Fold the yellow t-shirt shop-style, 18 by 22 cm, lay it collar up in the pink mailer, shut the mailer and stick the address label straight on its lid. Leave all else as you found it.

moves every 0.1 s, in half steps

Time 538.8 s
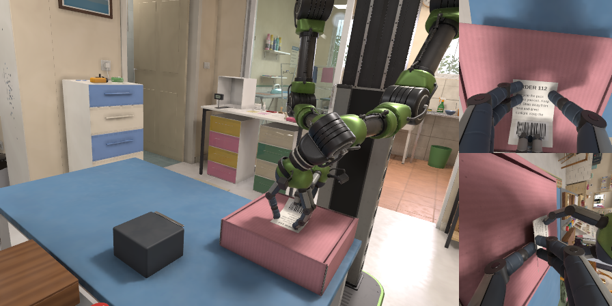C516 R555582431452556433467417455000t500494645i512507647m488508646e574528546 L543585414500600500419500558039t500529645i512472647m488473646e623513457

L501504502
L501506502
L501506502
L501506502
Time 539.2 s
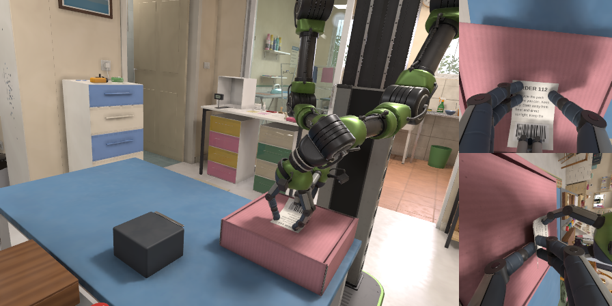C516 R555582431452556433467417455000t500494645i512507647m488508646e574528546 L543585414500600500419500558039t500529645i512472646m488473646e623513457

hold
hold
L501504502m500499500
Lt500500501
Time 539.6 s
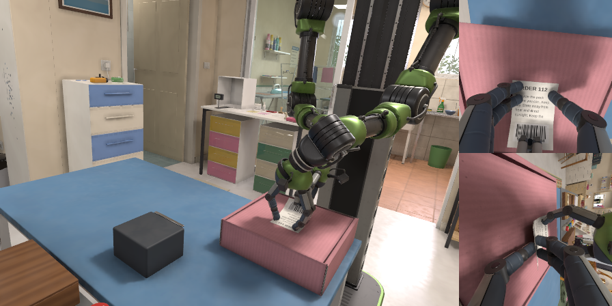C516 R555582431452556433467417455000t500494645i512507647m488508646e574528546 L543586414500600500419500558039t500529645i512472646m488473646e623513457

hold
Lt500501501
Li500500501
hold
hold
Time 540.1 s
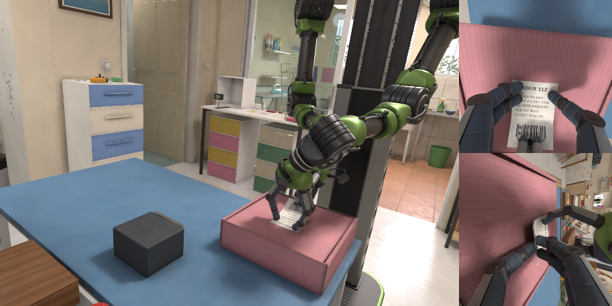C516 R555582431452556433467417455000t500494645i512507647m488508646e574528546 L543585414500600500419500558039t500528646i512472647m488472646e623513457

Rt500502499i500496498m500498499
R501498502t500501500i500499500m500499500 L501504502
Rt500498500i500502500m500502500 L501502502
Rt500497500i500503500m500503500
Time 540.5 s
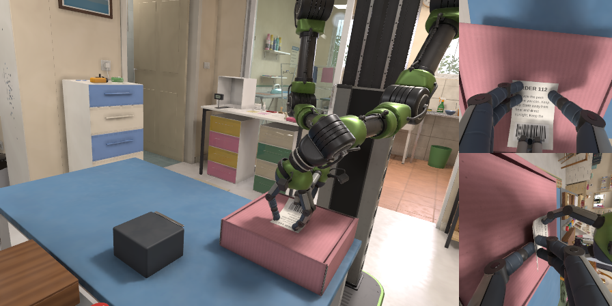C516 R555582431452556433467417455000t500493646i512508647m488508647e574528546 L543585413500600500419500558039t500529646i512473647m488472646e623513457

Rt500496500i500504500m500504500 Li500499500
Rt500491500i500508500m500508500 L501504502t500502500
Rt500490500m500506500
Rt500491500
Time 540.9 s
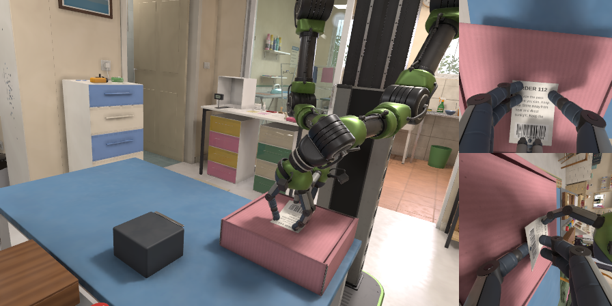C516 R555582431452556433467417455015t500483646i512515647m488515646e574528546 L543585413500600500419500558040t500529645i512472646m488472646e623513457

R501498502t500494499
L502502503
Rt500499499
R502496503t500501500
